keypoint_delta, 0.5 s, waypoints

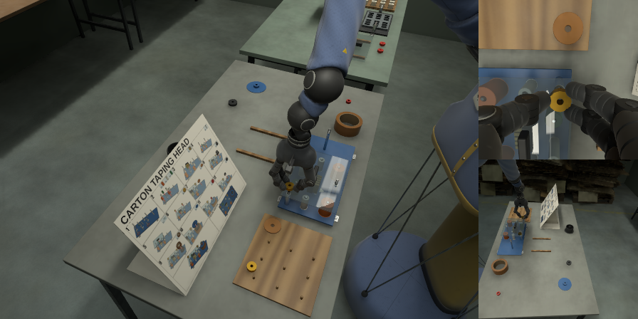R 159 786 644, 0 100 0, -90 0 44, 16, tips 0 -21 176, 15 18 178, -15 18 178. Base. Camera 903, 0 73 69, 100 0 0

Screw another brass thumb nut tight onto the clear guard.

R502514499484501506512501495t500512496i500491497m500489496 B500500500
